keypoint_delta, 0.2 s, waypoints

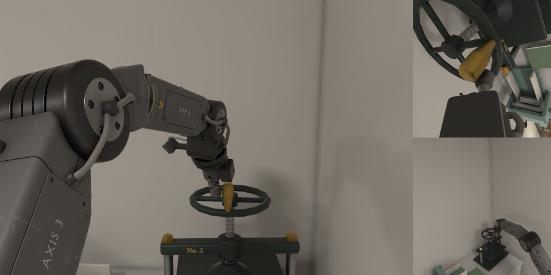R 20 288 827, 15 86 49, -28 51 -81, 40. Camera 630, 0 20 98, 100 1 0

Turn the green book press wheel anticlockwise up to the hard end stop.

R506501499501498500502498501
